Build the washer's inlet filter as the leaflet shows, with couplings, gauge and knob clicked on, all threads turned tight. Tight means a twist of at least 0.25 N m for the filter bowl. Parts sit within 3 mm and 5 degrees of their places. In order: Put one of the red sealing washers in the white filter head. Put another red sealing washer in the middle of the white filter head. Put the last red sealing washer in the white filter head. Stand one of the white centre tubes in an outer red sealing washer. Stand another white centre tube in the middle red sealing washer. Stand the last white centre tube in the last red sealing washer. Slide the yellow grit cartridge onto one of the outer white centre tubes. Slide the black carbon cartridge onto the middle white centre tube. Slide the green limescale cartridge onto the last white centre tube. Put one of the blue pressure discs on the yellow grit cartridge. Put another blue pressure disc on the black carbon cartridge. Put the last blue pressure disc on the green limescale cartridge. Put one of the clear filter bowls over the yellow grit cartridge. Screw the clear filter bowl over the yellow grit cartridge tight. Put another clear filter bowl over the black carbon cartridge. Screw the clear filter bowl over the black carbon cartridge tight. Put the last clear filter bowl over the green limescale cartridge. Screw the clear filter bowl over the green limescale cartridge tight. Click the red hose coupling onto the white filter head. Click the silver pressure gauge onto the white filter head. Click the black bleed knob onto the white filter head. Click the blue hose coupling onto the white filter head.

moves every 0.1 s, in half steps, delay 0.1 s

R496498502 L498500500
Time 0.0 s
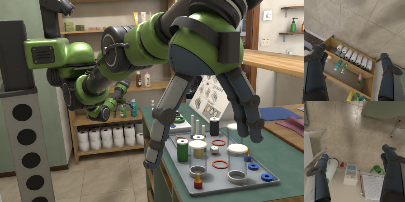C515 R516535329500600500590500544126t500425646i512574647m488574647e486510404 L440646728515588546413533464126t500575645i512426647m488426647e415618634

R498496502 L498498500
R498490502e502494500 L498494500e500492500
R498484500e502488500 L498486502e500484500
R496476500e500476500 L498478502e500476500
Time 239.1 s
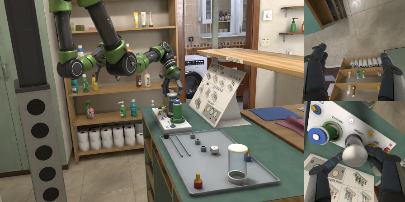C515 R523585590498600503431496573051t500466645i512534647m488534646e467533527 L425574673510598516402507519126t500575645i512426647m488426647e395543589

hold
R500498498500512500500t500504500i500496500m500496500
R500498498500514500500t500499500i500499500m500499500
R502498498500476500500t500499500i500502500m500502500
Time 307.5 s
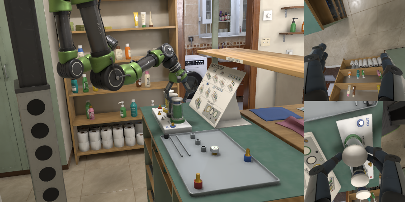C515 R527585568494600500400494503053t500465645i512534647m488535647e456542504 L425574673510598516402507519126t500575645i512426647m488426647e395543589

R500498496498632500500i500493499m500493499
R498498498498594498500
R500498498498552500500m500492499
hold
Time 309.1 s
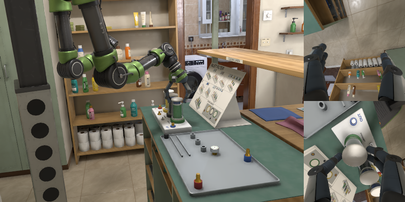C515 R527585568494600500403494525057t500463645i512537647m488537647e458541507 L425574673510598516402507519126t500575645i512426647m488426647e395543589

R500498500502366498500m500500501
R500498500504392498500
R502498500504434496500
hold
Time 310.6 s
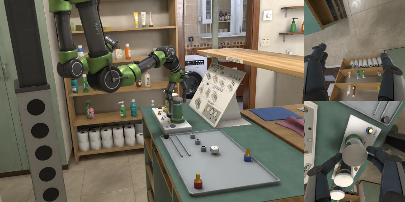C515 R527585568497600497420496441058t500462645i512537647m488537647e454543499 L425574673510598516402507519126t500575645i512426647m488426647e395543589

R500500496500562502500
R500500496500596500500i500495500m500495500
R498500496498618500500t500501500i500499500m500499500
R500498498498632500500t500505500i500498500m500497500
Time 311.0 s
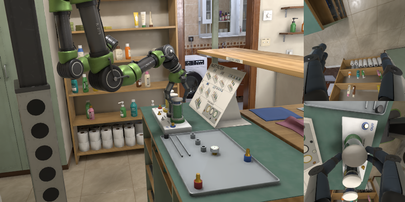C515 R527586568495600498406495466052t500464645i512534646m488534647e454542501 L425574672510598516402507519126t500575645i512426647m488426647e395543589

R500500496498638500500t500508499i500495499m500495499
R500498496498640498500t500510498i500494499m500494499
R498498496498632498500
R498498498498596498500t500510498i500493499m500493499
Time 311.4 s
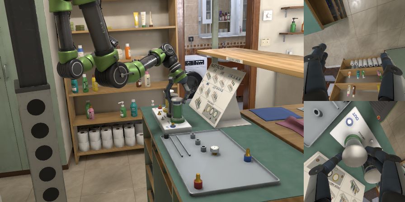C515 R527586568495600502414494551051t500465645i512533646m488534647e459541508 L425574673510598516402507519126t500575645i512426647m488426647e395543589

R498498498500474500500m500491499
hold
hold
hold
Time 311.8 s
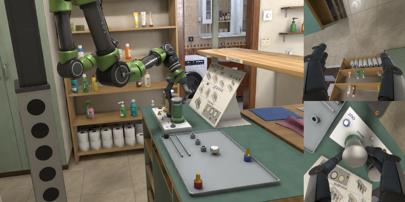C515 R527586568495600502415495552050t500466645i512533646m488534647e460540509 L426574673510598516402507519126t500575645i512426647m488426647e395543589

hold
R500498498500506500500t500510498i500492499m500491498
R502496500500516500500t500512498i500491499m500490498
R502496500500522500500
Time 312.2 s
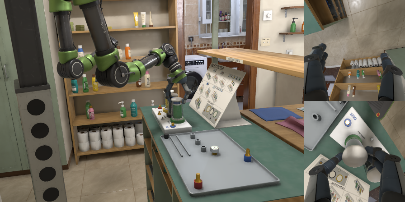C515 R527586568495600502414495551050t500466645i512533647m488534647e460541509 L425574673510598516402507519126t500575645i512426647m488426647e395543589

R502496500500524500500i500491498
R500496500500526500500m500489498
R500496500500526500500
hold
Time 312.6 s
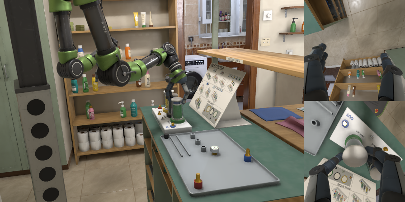C515 R527586568495600502422495563050t500466645i512533647m488534647e461540511 L425574672510598516402507519126t500575645i512426647m488426647e395543589

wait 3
Rt500509499i500493499m500492499
R502494500t500503500i500498500m500497500
R502492500t500499500i500501500m500501500
R502488500t500498500i500502500m500502500
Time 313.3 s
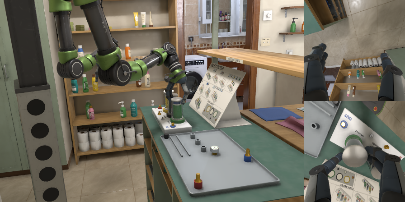C515 R527586568495600502425495566051t500466645i512533647m488534647e462540512 L425574673510598516402507519126t500575645i512426647m488426647e395543589

R500470498t500497500i500503500m500503500
R498452498t500497500i500503500m500503500
R498458496500502500500
R498474498
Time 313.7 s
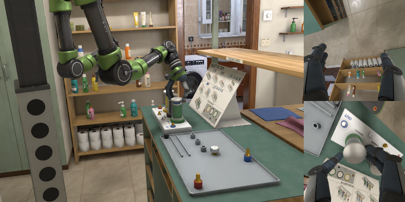C515 R527583568495600503426495567056t500463645i512537647m488536647e462539512 L425574673510598516402507519126t500575645i512426647m488426647e395543589

hold
Rt500499500
hold
hold
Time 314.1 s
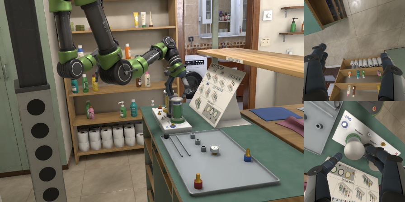C515 R527578568496600503426495568059t500462645i512538647m488538647e463539513 L425574673510598516402507519126t500575645i512426647m488426647e395543589

hold
hold
R500498498
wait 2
R500488476t500508500i500491500m500491500
R501478450t500512500i500488500m500488500
R502484412502502498500t500512500i500488500m500488500
R501498386t500505500i500497499m500496499
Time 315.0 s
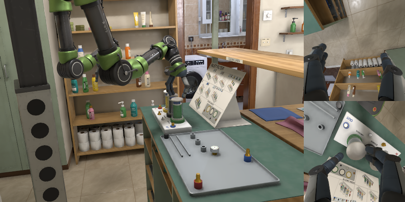C515 R527577565496600503426495568048t500467646i512532647m488532647e462540511 L425574673510598516402507519126t500575645i512426647m488426647e395543589

R502510370500504500500t500504499i500496499m500495499
R503518364t500503500i500496500m500496500
R503522364500504500500i500497500m500497500
R503526364t500507499i500495499m500495499
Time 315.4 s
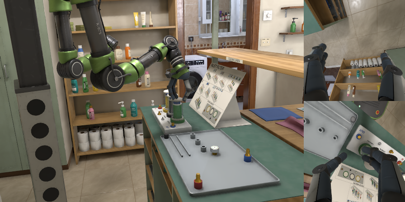C515 R528577548496600504427494569035t500473645i512526646m488526646e455543500 L425574672510598516402507519126t500575645i512426647m488426647e395543589

R502526366t500501500i500499500m500499500
R500528365498504498500t500505499i500496499m500495499
R500528365t500499501i500499501m500500501
R500530365t500503500i500498500m500498500
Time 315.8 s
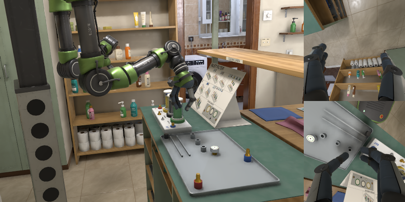C515 R529581525495600504428494569027t500478645i512522646m488522646e445543491 L425574672510598516402507519126t500575645i512426647m488426647e395543589

R502530366500502500500t500498501i500500501m500501501
R502530366500504500500m500501500
R502530366m500501500
R502532366498504498500t500499500
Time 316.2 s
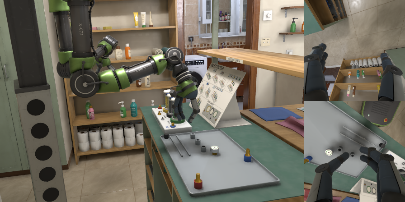C515 R529587499496600505430493571026t500478646i512521647m488521647e437543489 L425574672510598516402507519126t500575645i512426647m488426647e395543589

R502530366
R502530366498504498500
R502530366
R502532366
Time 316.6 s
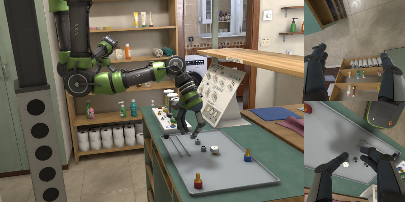C515 R530593477496600505431494572027t500477646i512521647m488521647e434543491 L425574672510598516402507519126t500575645i512426647m488426647e395543589

R502532366498502500500
R502530366498504500500
R502528372
R503526382
